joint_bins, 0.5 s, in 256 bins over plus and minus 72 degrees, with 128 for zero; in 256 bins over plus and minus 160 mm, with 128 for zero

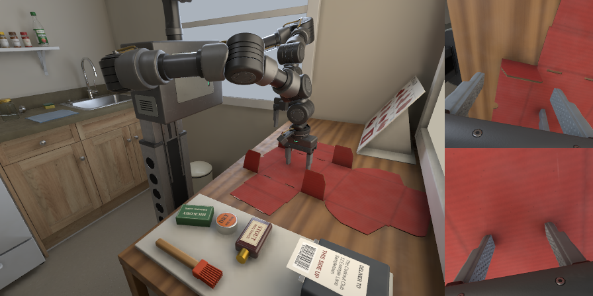R joints 96 -16 -121 69 -55 16 99, 525 90 16, 2 9 -100, -98 18 0, 69. L joints 110 35 -115 128 -67 5 81, 423 223 109, 0 -4 -100, 98 -18 0, 90. Torso joints 748. Base. Camera 733 -658 431, -54 73 -42, 81 58 -5

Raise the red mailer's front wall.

128 129 133 140 126 120 137 163 128 130 129 137 127 126 134 209 128 128 128 128
